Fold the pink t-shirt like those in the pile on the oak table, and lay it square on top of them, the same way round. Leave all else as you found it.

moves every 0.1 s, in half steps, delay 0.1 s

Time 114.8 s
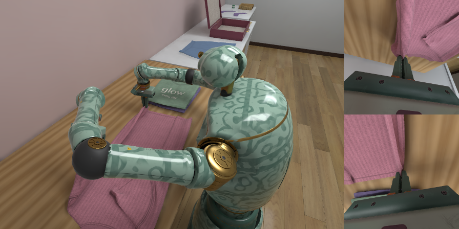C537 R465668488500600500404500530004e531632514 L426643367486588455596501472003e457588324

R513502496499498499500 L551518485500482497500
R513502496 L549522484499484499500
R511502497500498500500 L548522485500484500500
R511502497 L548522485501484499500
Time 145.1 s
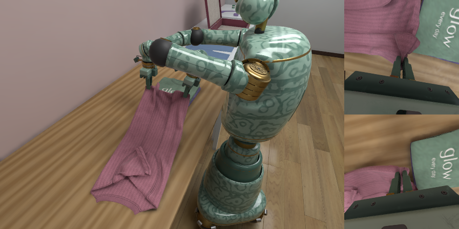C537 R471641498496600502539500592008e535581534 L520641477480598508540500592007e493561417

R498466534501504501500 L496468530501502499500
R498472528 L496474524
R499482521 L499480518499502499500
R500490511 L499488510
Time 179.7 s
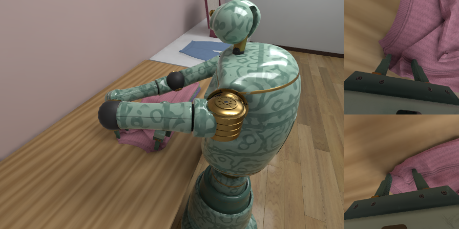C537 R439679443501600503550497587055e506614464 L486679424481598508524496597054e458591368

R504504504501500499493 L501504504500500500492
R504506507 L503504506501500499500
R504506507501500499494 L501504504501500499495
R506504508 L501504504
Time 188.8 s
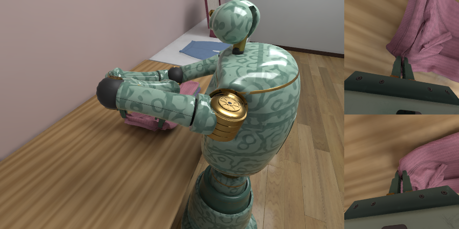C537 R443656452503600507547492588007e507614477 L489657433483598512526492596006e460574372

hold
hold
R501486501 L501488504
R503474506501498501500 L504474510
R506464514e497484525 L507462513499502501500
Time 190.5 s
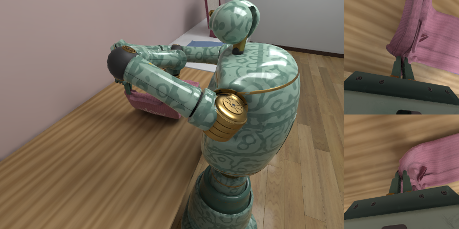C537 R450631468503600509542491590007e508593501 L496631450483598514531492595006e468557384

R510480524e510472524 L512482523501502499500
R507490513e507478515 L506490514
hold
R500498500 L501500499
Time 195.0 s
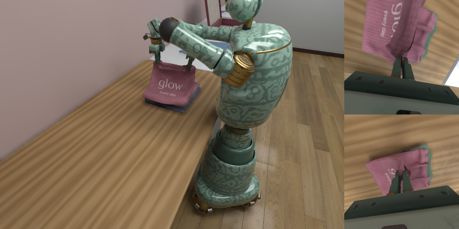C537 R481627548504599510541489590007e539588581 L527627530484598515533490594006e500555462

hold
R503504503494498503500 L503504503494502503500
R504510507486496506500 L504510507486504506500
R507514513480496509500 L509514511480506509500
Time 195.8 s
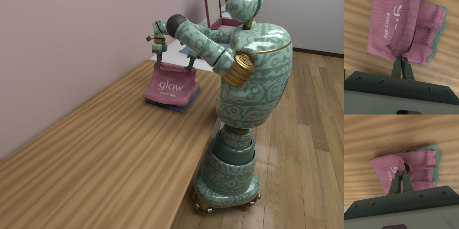C537 R483631551495599490537511592007e545598589 L529632533477597497538512592006e507555474

R507514513477494509500 L507514513477506509500
R506512511479494507500e526542514 L507512510480506509500
R506510508485496507500 L506510508485506507500
R504506504490498504500
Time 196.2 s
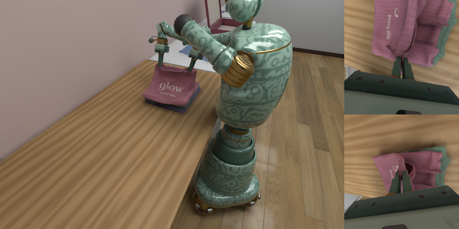C537 R484634554489596474531528591007e552607594 L530635536471594483541528587006e515556484

hold
R500500500500500500500 L501498499500500500500
hold
R501498499
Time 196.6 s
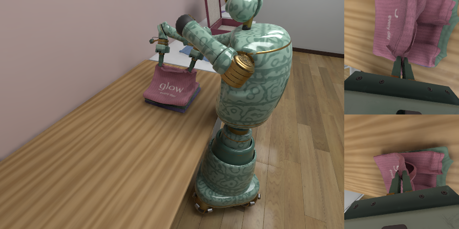C537 R484635555488595471530531590007e554610595 L530635536470593481541531586006e517557487

R501498499
hold
L500500497
R500498497 L500500497 B500499500
R499498493 L500500494 B500497500
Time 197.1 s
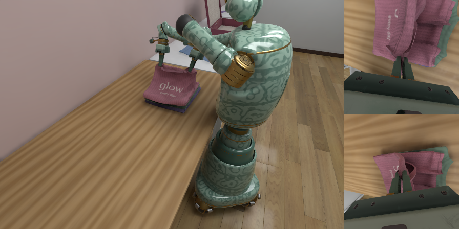C537 R485635555488595471530531590007e554610595 L530635536470593481541531586006e517557486

R499498493 L499498493 B500496500
R497500492 L497498492 B500495500
R496500487 L496498487 B500494500
R494498486 L496500484 B500493500
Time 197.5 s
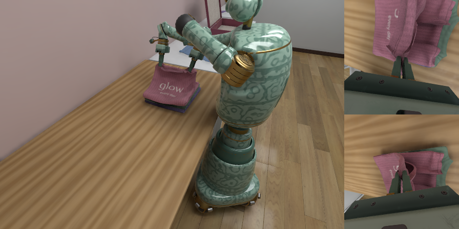C537 R485635555488595471531531590007e553610595 L530635536470593481541531586006e517556487

R494498483 L494500483 B500491500
R494498480 L494498483 B500490500
R493500482 L494498480 B499490500
R493500479 L493500476 B499489500
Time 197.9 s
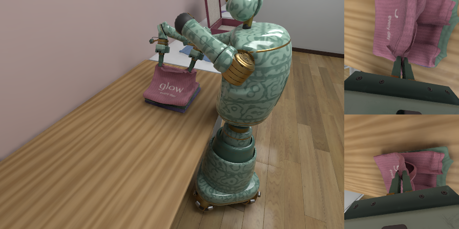C537 R484635555488595471530531590007e553609597 L530635536470593481541531586006e516555488

R491498475 L491500475 B500487500
R490498476 L490498476 B500486500
R490498476 L490498476e483500480 B500486500
R491498472 L491498472 B500485500
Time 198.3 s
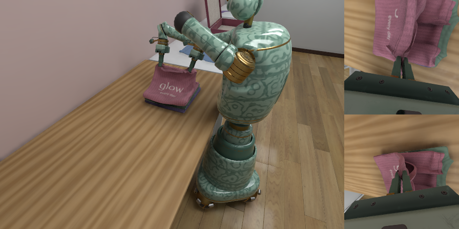C537 R484635555489595471530531590007e552609598 L530635536470593481541531586006e515554489

R488498469 L490500468 B499484500
R490500470 L490500470 B499484500
R490498470e486504475 L490498470 B500484500
R488498469 L488498469 B500484500
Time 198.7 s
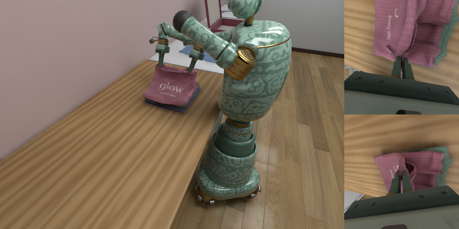C537 R485635555489595471531531590007e552608600 L531635536470593481541530586006e514553490

R487500468 L487500468 B500483500
R488498469 L488498469 B500483501
R488498469 L490498470 B499483501
R487498468 L488498469 B499483500
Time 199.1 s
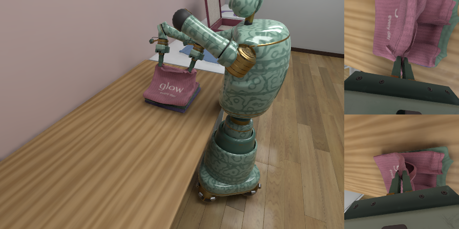C537 R484635555489595471530531590007e551608601 L530635536470593481541530586006e514552491

R488498469 L488498469 B500483500
R488498472 L488500469 B500484500
R490500470 L488500469 B500484500
R490498470 L490498470e487502473 B500485500
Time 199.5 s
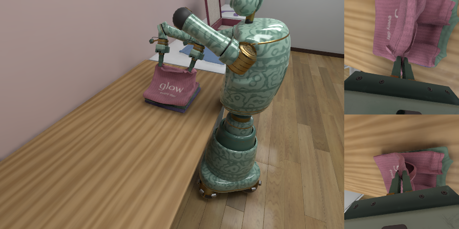C537 R484635555489595471530531590007e551607603 L530635536470593481541531586006e514551491

R491498472 L491498475e487506476 B499485500
R490500473 L491500475 B499486500
R493500476 L491500475 B500487500
R491498477 L490498476 B500488500
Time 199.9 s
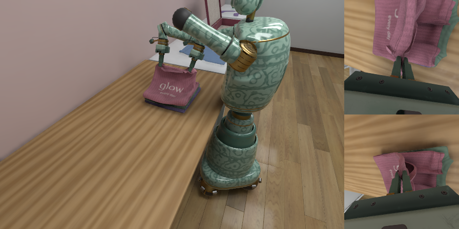C537 R485635554489595471530531590007e551606603 L530635536470593481541531586006e513551491

R490498479 L491498477 B500488500
R493498479 L494500480 B500489500
R494498483 L497500483 B500491500
R496498484 L496500484 B500492500
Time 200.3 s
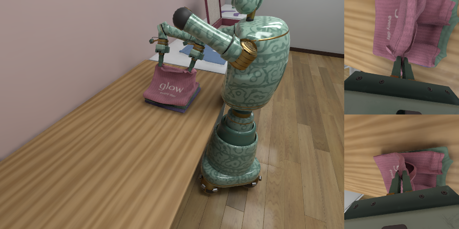C537 R484635555489595471530531590007e551604604 L530635536470593481541531586006e514551491

R496498487 L494498486 B500493500
R496500490 L497498489 B500494500
R497500492 L500498492 B500495500
R499498493 L499500493 B500496500
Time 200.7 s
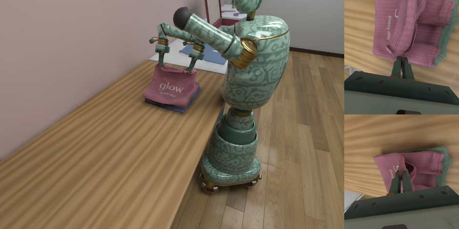C537 R484635555488595471530531590007e552604604 L530635536470593481541531586006e514551491

R500498494
hold
L501498499
hold
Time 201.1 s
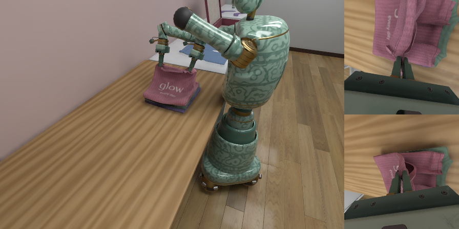C537 R484635555488595471530531590007e552603604 L530635536470593481541531586006e515551491

hold
hold
hold
R504504504496500501500 L503504503496500501500
R507510510493500504500 L506510508492502503500
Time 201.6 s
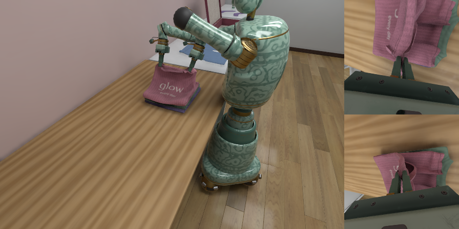C537 R484635555488595471530531590007e552603604 L530635536470593481541531586006e515550491

R507516515489498506500 L507516515487502504500
R507518518485498507500 L510520518486502506500
R509522520483498509500 L510522518483502506500
R510524521483498509500 L510524518482502507500
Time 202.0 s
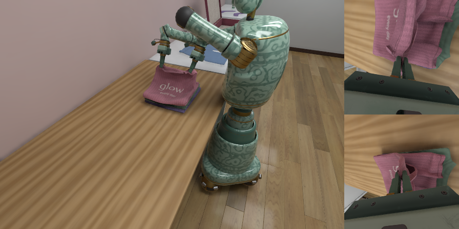C537 R486640559484590461527543586007e557612612 L532640540466589470541542581006e518552505

R511524520483498509500 L511524520482502507500
R510526518483498509500 L510524518483504506500
R509526520483498509500 L510526518483504506500
R510526518483498509500 L509526517483502506500e524528552
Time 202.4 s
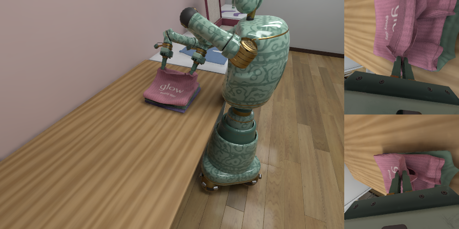C537 R488645562479584450523553581007e562620616 L534645544461584461540553574006e523555515

R511526517483498509500e518524513 L510526518483502506500e519540547
R509526517485498507500e533536510 L510526518484502504500e513550541
R509526517483500509500 L511526517484502504500e514550537
R509530517485500507500 L510528515484502504500e514554534
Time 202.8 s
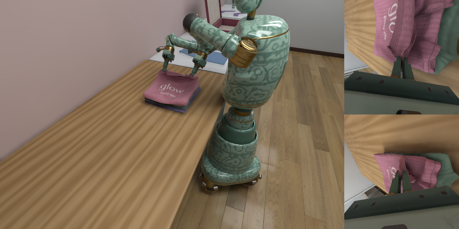C537 R490651566476576440519564574007e569627620 L536651548458576451539564566006e527563526

R509528517486498509500 L509528517486502506500e516556532
R510528515486498509500 L510528515486502506500e519554530
R510528515489498506500 L510526515487502504500e519554527
R509524514492498506500 L510524515492502503500e510558515
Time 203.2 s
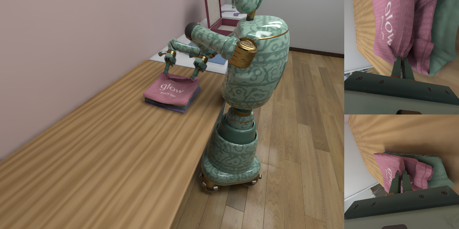C537 R492657570472568432514573567007e576635621 L537657551455568443537573558006e531575533

R507522513494500503500 L509524511494502500500e501556504
R504516510497500503500 L504518510496502501500e500546500
Le499526499
hold
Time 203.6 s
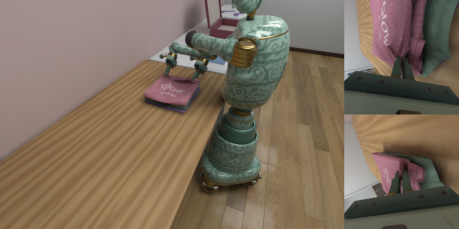C537 R493661573471565429511576564007e579638621 L539662554453565440537576554006e532586535

hold
hold
R503502503 L503502503
R503504506499500501500 L506504506e500516497
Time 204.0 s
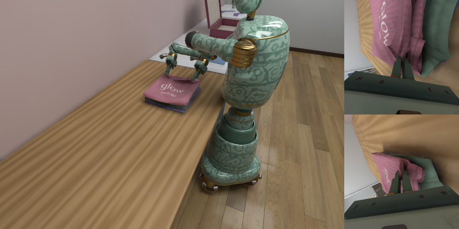C537 R493661573471565429511576565007e580639621 L539662554453565440537576554006e532587535

R503506506 L506506506e500520497
R504504504 L504506504e501516501
R503502503 Le500510500
hold
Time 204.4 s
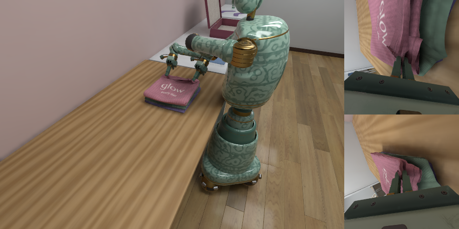C537 R494663574471564429511576564007e581639622 L540663555453565440537576554006e532591535

L503498500
R501500499
R500500500500500500503 L500500500500500500504
R500498500 L499498499
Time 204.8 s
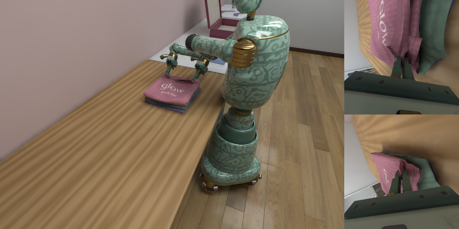C537 R494663574471564429511576564007e581639622 L540663555453565440537576554006e532591535

R499494496500500500516 L499494496499500499516
R499492493 L500490494
R497490492501500499515 L500488492501500499515
R497486492 L498486490
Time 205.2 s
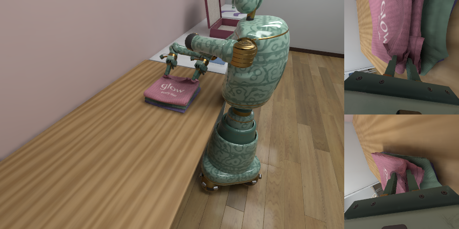C537 R493662573471564429511576564039e580639622 L539662554453565440537576553039e532590535

R498486490500500500500 L496486490
R500486494 L499486496
R501488501 L501488501
R504490510 L506490508
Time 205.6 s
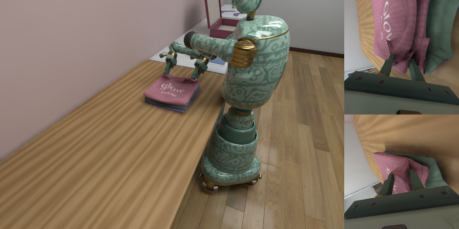C537 R493659572471564429511576564041e579638622 L539659553454566441538575554041e530586533

R506490514500500500503 L507490513499500501503
R507490515 L507490515e510508510
R509490517 L507492518500500500500e506520506
R509490517 L507492515e503520500
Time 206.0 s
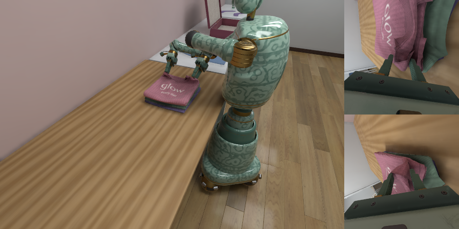C537 R494657575471564429511576564044e580637624 L540657556453565440537576553044e532586535

R507490515 L507490515e503520500
R507490513501500499500 L507490515503500500500e503512503
R506490514506500497500 L507490513506500497500
R504488513508500497500 L506488511508500497500
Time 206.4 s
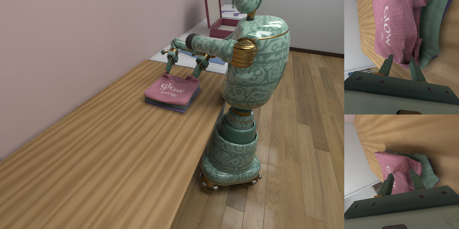C537 R495655578471565430512575565044e581637626 L542655560454566441538575555044e533590535

R506486508508500497500 L504488510508500497500
R507488510508500497500 L506488511508500497500e499486499
R506486511507500496500 L506486511507500496500e500482500
R504486510507498496500 L504486510506500497500e499484499
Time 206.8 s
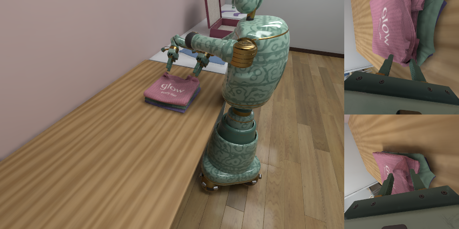C537 R496652581473570434514571570044e580634629 L543652562456571445540570559044e532588535

R504488507508498497500 L504488507507500499500e496484496
R503490506 L503490506507500499500e496484496
R503490506504500499500 L503492503504500499500e499488499
L503494503501500499500
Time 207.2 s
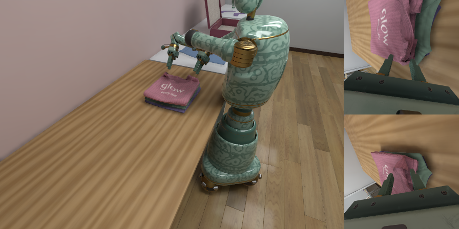C537 R497650583474574437515567573044e579631631 L543650564457574449541567562044e531585534

hold
hold
hold
R499496493504504496500 L499498499506500497500
R496492487510508490497 L499496499511502494496e477496478
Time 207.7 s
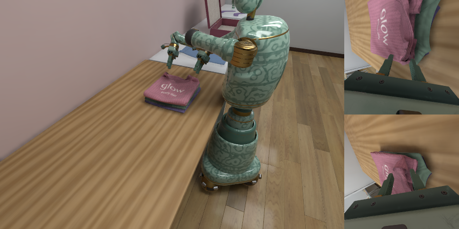C537 R497650583475574438515566573044e579630631 L543650564457575449541566563044e531584534

R491490480517512486500 L497494497518504490500e470492471
R491492477521514484500 L496494499523504488500
R493494476522516483500 L497496497525504488500
R493496476522516480500 L497498497525504488495
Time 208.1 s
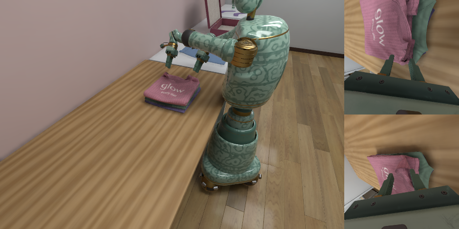C537 R496648579477583449527556578044e573625630 L543649564461583460547555569040e525583528

R493498476521516479494 L497500497524504487500
R494498477521516481492 L497502497524504487500
R494500480521516484500 L500502497524504487500
R494502480523516486500 L500502497524504490497
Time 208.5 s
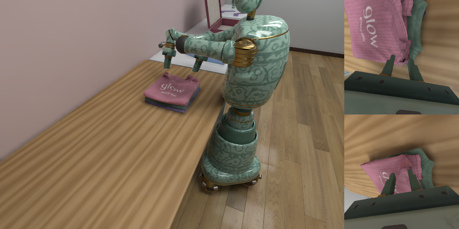C537 R494648574485593466544537582033e564617625 L542649564469592478553536577035e517589518

R496506482524516484500 L499506496524504490500
R496512482525516486496 L497512494525504488500
R496516482524518487500 L499516493525504488500
R496518484523518488500 L500518494524504490500
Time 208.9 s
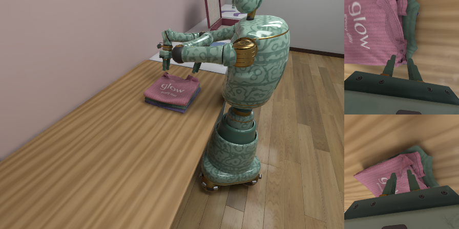C537 R493650570493598484558517580029e557610616 L541650563476597496558517580032e513599506

R497516489520514491500 L500518497520504491500
R500514492515510493500 L500514497515502493497
R500506494 L500508497
L501502499
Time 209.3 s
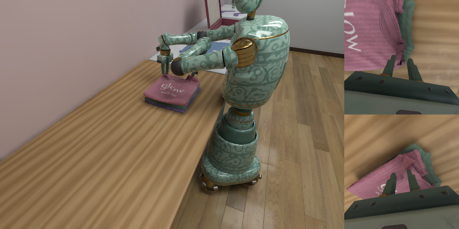C537 R492654568500600500567500574029e553606606 L541654562484598512560500580029e512611495

R501498501500500500500 L503500500500502500500
hold
hold
R501500499
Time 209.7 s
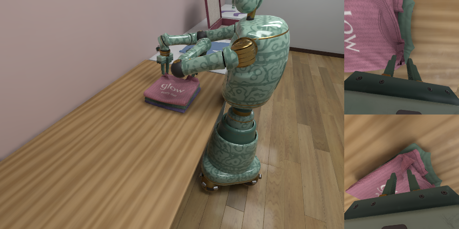C537 R492653568500600500567500574029e553606606 L541654562484598513561500579029e512612494

hold
hold
hold
R501508501500500500497 L501506501e504512501
R501516501 L501514501e506520500
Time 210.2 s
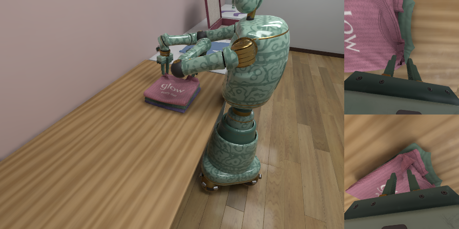C537 R492654568500600500567500574026e553606606 L541655562484598513561500579029e513613494

R501520501 L500518500e506518497
R501518501 L501518499e506516497
R503518500 L501518499500498500500e507516496
R503518500 L500516500e506514497
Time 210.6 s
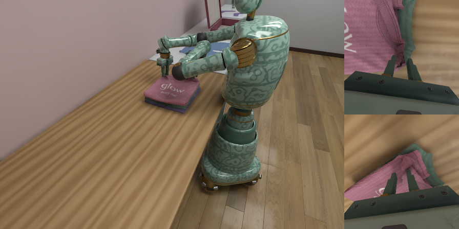C537 R492658568500600500567500574026e553608606 L541659562484598513561500579029e513616494

L500510500e504508499
R500502500 Le503504500
hold
hold
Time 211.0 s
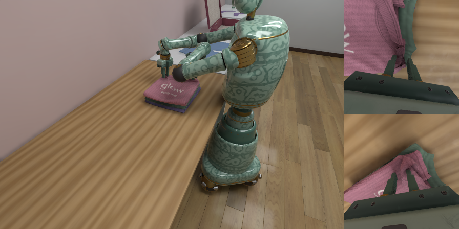C537 R492660568500600500567500574026e554609606 L541660562484598512560500580029e514618493

hold
hold
R503500500500500500495 L501498499500500500493
hold
R500500500
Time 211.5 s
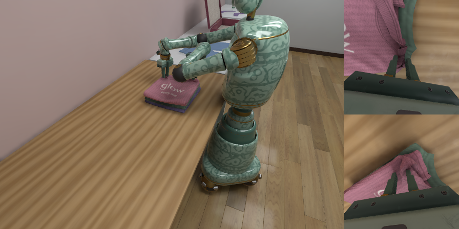C537 R492660568500600500567500574021e554609606 L541660562484598512560500580022e514618493

L501500501
hold
hold
R503500500500500500495 L501500499500500500493
hold
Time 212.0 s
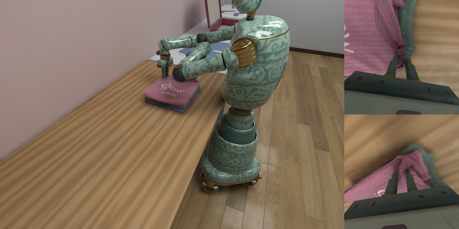C537 R492660568500600500567500574021e554609606 L541660562484598512560500580022e514618493

R500500500
hold
hold
hold
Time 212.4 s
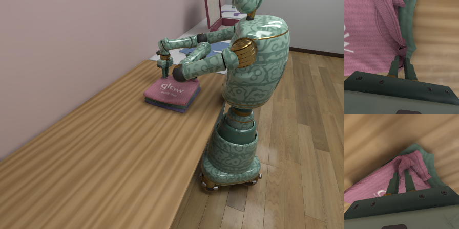C537 R492660568500600500567500574016e554609605 L541661562484598512560500580015e514618493

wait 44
R501500499501500501493 L500500500500500500494
hold
hold
R501500501
R501500501500500500497 L501500499500500500497
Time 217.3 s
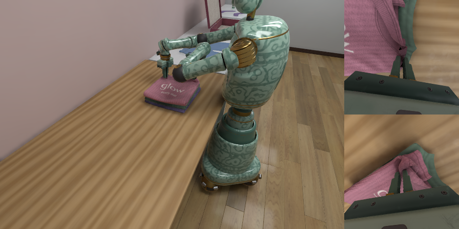C537 R492661568500600500567500574009e554610606 L541661562484598512560500580009e514618493

hold
R501500499500500500503 L501500501500500500503
R500500500500500500495 L501500501500500500495
R500500500
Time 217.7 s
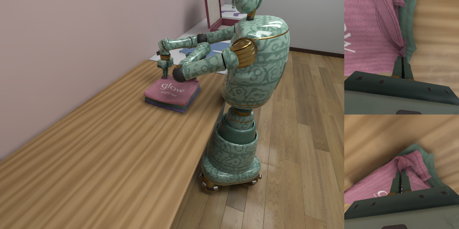C537 R492661568500600500567500574005e554610606 L541661562484598512560500580004e514618493

hold
hold
hold
hold
